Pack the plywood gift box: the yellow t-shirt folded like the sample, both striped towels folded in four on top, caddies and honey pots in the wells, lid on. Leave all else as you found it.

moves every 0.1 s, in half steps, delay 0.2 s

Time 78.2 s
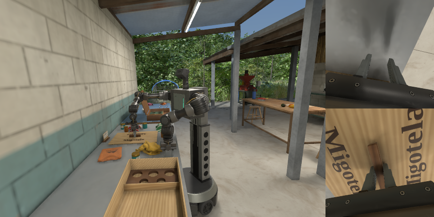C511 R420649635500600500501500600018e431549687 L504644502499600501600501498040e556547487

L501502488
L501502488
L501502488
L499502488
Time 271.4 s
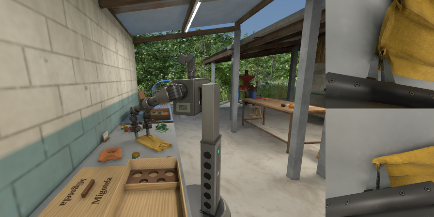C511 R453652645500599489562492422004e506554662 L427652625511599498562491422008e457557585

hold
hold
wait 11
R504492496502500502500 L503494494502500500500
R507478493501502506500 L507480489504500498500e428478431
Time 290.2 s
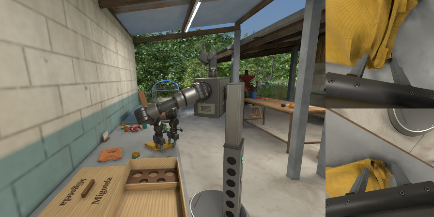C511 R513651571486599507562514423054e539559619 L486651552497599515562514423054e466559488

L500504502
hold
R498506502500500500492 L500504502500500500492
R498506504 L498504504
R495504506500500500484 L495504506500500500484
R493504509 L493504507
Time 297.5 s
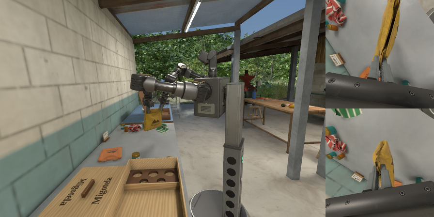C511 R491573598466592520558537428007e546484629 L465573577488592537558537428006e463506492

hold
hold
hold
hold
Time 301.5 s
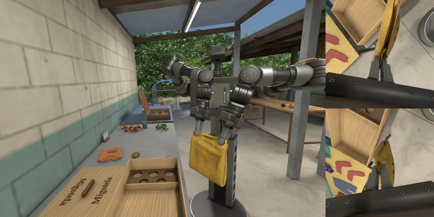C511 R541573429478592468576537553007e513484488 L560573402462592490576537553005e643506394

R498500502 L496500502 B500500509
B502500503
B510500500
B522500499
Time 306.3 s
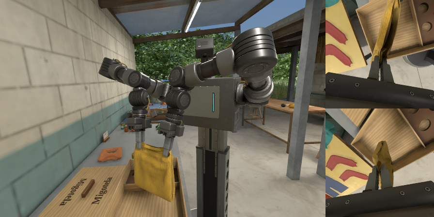C511 R469575408499597474552523583007e428487466 L497575391476596488551523583005e559488364

R472506538506476497500e476508546 L482508561508476497500
R485510529508472497500e483508531 L497510558508472499500e464494539
R494510524510470499500 L503508555508470499500e470484541
R496510524510470499500 L505510555508470499500e472488538
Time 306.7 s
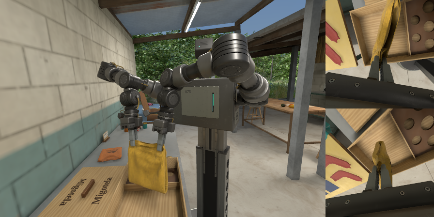C511 R463576416506597478538518591007e423489476 L493576403480597489539518590005e549488372

R494508526508470499500 L503510557510470497500
R492510525508472497500 L502510558510472497500
R492512523508472497500 L501510556510472497500
R494510520508474497500 L501510550508474499500
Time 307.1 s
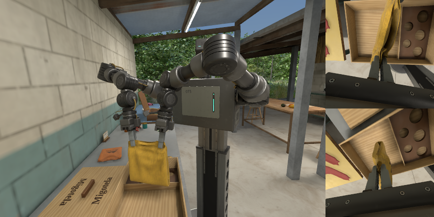C511 R461578421510598486520512597007e421491479 L493578414483598491520512597005e544488379

R497506516506478499500 L504508541506478499500
R499504512504484500500 L503504528504484498500
R499502510504488500500 L502502520504490498500
R499502506 L501502510502494500500
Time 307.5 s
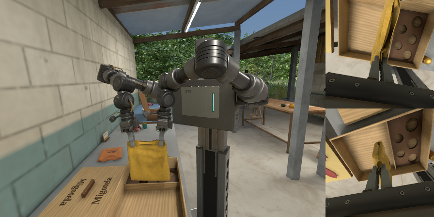C511 R460580424513599492506508600007e420492480 L494580423485599493506508600005e539490383

hold
hold
hold
hold
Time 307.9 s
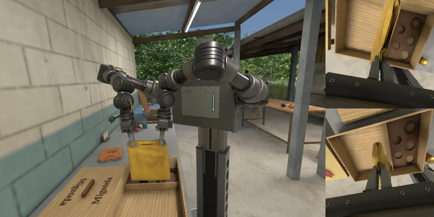C511 R460580425513599493503506600007e420492480 L494580424486599494503507600005e539490383

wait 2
R500510502 L500510504502498498500
R497524506502500500500 L497524506
R495542510506500501500 L495542510504500498500
R493552509508500501500 L493554511506500499500
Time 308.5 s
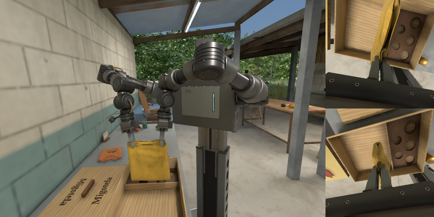C511 R460582425513599493503506600007e420493479 L494582424486599495503506600005e538492383

R495560508508500501500 L493560509508500497500
R495560506508500503500e500530474 L496560504508498497500e487546491
R498558500508500503500e505528464 L498558500510498497500e496544484
R499556494510500503500 L499556494512500497500
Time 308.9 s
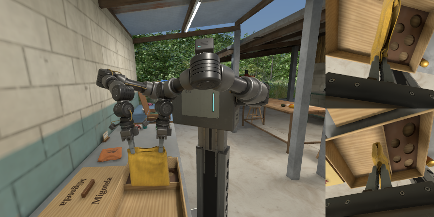C511 R459593427513599499503501600007e419499475 L492593426488599499503501600005e535501382

R500554484512500503500 L500554484512500497500
R498550474512498503500 L501550472512500499500
R500540462510498501500 L500542462510500499500
R500534456508500501500 L500534456508500499500
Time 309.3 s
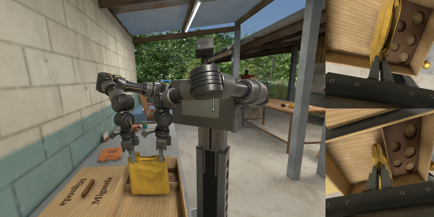C511 R458604424511599506503494600007e422505466 L492604424490599506503494600005e536510377

R501528452508500501500 L501528452508500501500
R501528450508500501500 L501526450508500501500
R501528448506500501500 L501528448
R501530446504500500500 L499530448506500499500
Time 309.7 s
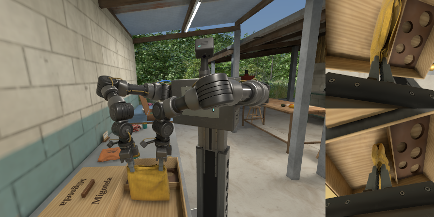C511 R458610415511599511503488599007e427510455 L492610415490599512503488599005e541516370

R501532450 L499532448
R499534450502500502500 L499534450e516518483
R501536452 L501534452502500498500
R501536452502500502500 L501536452
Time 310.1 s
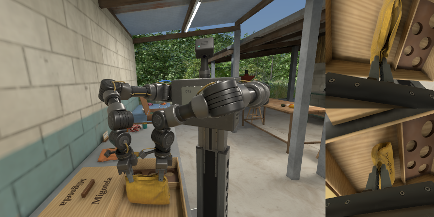C511 R458616405511598514503486599007e433515446 L492616404491598515503485599005e545521365

R500538454 L501538452
R500540454500498502500 L500542456500500498500
R500544458e540528462 L500544460
R500548462e540536464 L500546462498500498500
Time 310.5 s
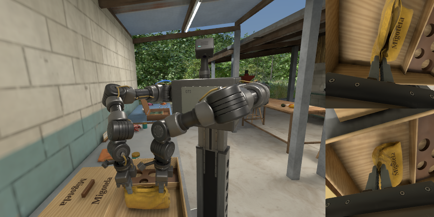C511 R458624396510598515503485599007e441522437 L492624395492598516503484599005e547525363

R499548464498500502500e535546473 L499548464
R499550466498500504500e532558479 L499550466498500500500
R499552468496500504500 L499552468496498500500
R501552470496500502500 L499552470
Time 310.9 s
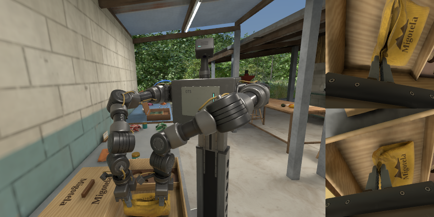C511 R458633389508599514503486599007e448530431 L491633388493599515503485599005e547532363

R498546476496500502500 L500546474496500500500
R500540480496500502500 L500540480496500500500
R501530486496500500500 L501530486496500500500
R501522490496500500500 L501520492496500500500
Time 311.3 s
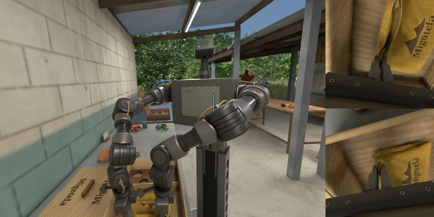C511 R458642384507599512503488599007e454539428 L491642383494599512503488599005e546538365

L500510496
hold
hold
hold
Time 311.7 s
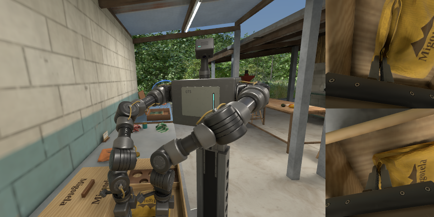C511 R458645382508599510503490599007e455542428 L491645382494599510503490599005e546540365

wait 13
L500502500500500500510
R498502498 L500500498500500500503
R499502494498500500513 L501500494498500500513
R499500490 L499498490
R499498488498500502524 L499498488498500500526e498490502
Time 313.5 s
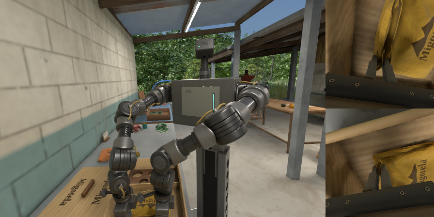C511 R458645382508599510503490599007e455542428 L491645381494599510503490599013e546540365

R499496488496498502500 L499496486498500500500
R499496488496498502509 L499496486498500502509
R499496488 L499496488498500502500
R501498490498500500504 L501498490498500500504
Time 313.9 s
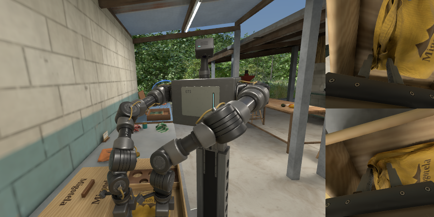C511 R458645380507599508503491600034e456542427 L491645379494599509503491600033e545539366

R501500492 L501498492498500500500
R498500496 L500498496498500500500
R498498498
R500498500 L500500500
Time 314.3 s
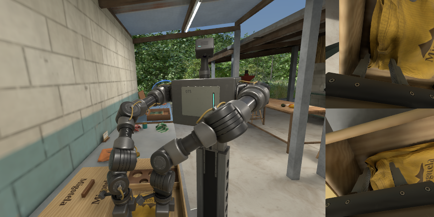C511 R458644378507600507502493600047e457542427 L491644377493599508503493600046e546538365

hold
hold
hold
hold
hold
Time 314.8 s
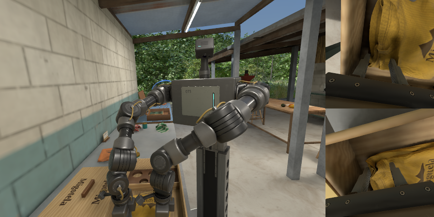C511 R458644378507600507502493600047e457542427 L491644377493600507503493600046e546538365

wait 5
R501492490496500500500 L501492490496500500500
R500482480490502499500 L500480480492500501500
R500458480486502499500 L500458480488500503500
R499440490486500499500 L501440490486500503500
R499430506488498497500 L503430508488500503500
R496432524490500497500 L506432523490500503500
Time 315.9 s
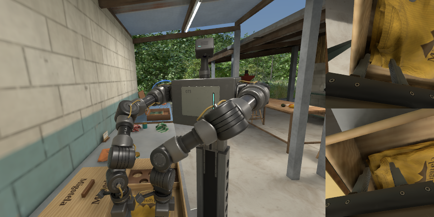C511 R457641375507600502503498600047e454539428 L491641374492600503503497600046e546535364

R492438537492500497500 L509438537492500501500e498446502
R490442545 L510444545e495448506
R489444551496500498500 L511444549496500500500e495452508
R489444551496500498500 L513446549496500502500e495456510
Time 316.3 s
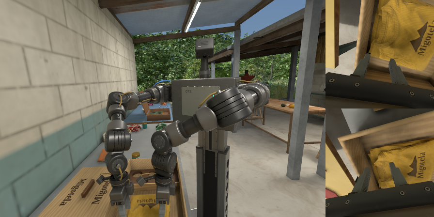C511 R457627379509599494503506600047e439526438 L492626378491599495503506600046e546522364

R489444551496500500500 L513444549496500502500
R491446547496500500500 L511446549496500500500
R492452543 L510452541496500500500
R493460535498500498500 L509460535
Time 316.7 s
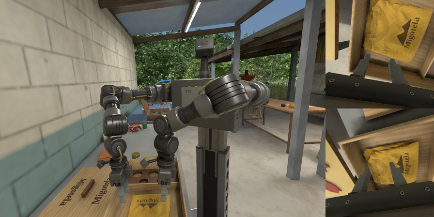C511 R455616389509599491503509600047e430518449 L495616388490599492503508600046e545513366

R494470526 L506470527498500500500
R496480518 L504480516
R499490510500500500500 L503490508
L502496502
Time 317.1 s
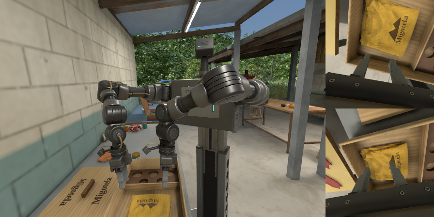C511 R453608396510599489503510599047e426514456 L496608395490599490503510599046e544509368

hold
hold
hold
B497500500
B489500500
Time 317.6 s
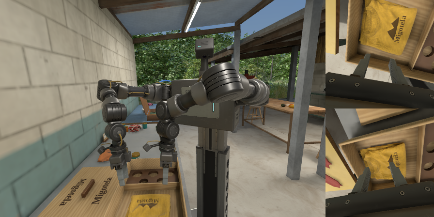C511 R453608396510599489503510599047e425514456 L496607395490599490503510599046e544508368

B476500500
B464500500
B453500500
B444500500
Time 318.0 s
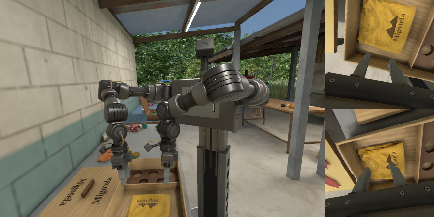C511 R456608401510599490503510599047e431514463 L499608399490599491503510599046e549508375

B437500500
B434500500
B435500500
B437500500
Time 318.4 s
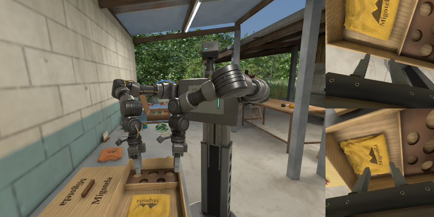C511 R471608422510599489503510599047e445514484 L514607420490599490503510599046e564508396

R498500498 B440500500
B447500500
B456500500
B467500500
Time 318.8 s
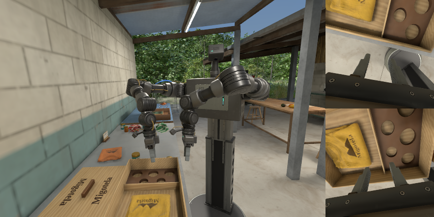C511 R486607443510599489503510599047e459514505 L529607442490599490503510599046e578508417

B480500500
hold
B499500496
B500500491
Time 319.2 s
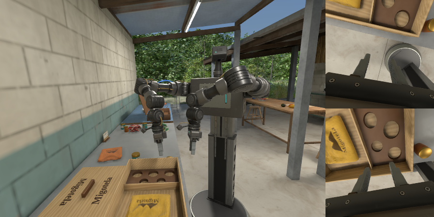C511 R493607454510599489503511599047e465514513 L536607453490599490503511599046e583508425

B500500484
B500500477
R501498506 L501498506 B500500470
B500500464
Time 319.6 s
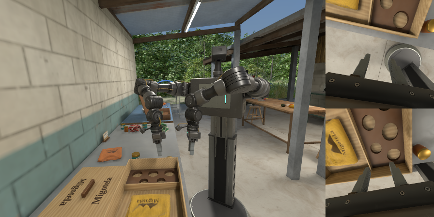C511 R490608456510599489506510599047e464514518 L533608454490599490506510599046e579508426

B500500459
R498500500 L498500500 B500500454
B500500448
R500498504 B500500443
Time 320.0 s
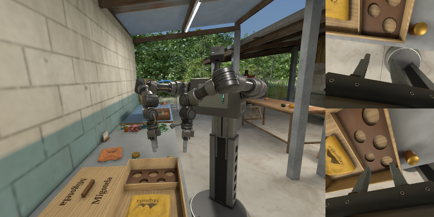C511 R481608470508599488517510598047e462514536 L524608463489599492517510598046e565508430

B500500438
B500500434
B500500430
L500500500 B500500425
